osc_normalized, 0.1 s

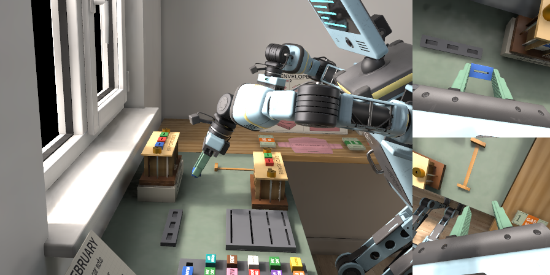R 426 -337 221, 17 12 -98, 57 -82 0, 44. L 652 164 143, 46 0 -89, 0 -100 0, 43. Base. Camera 572 1526 634, 4 -96 -28, -100 -5 2

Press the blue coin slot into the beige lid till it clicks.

[0.000, 0.000, 0.000, 0.000, 0.000, 0.000, 0.21, -0.125, -0.064, 0.031, 0.000, 0.000, 0.000, 0.41, 0.000, 0.000, 0.000]
